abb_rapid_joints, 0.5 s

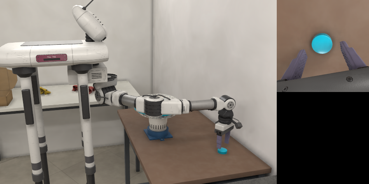R joints 64 92 -92 62 -87 90 59, 788 -354 50, 0 0 -100, -87 -49 0, 68. Torso joints 628. Base. Camera 56 -1466 710, 24 93 -29, 97 -25 -1
MoveAbsJ [63.9,92.5,-91.6,62.2,-87.2,90.0,58.6], vmax, fine, tool0;
g_MoveTo 68.5;
Set_torso [628.4];
Set_base [0.0,0.0,0.0];

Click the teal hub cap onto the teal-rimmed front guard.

MoveAbsJ [63.6,90.3,-93.0,62.1,-88.5,87.6,58.9], vmax, fine, tool0;
Set_base [0.1,0.0,0.0];
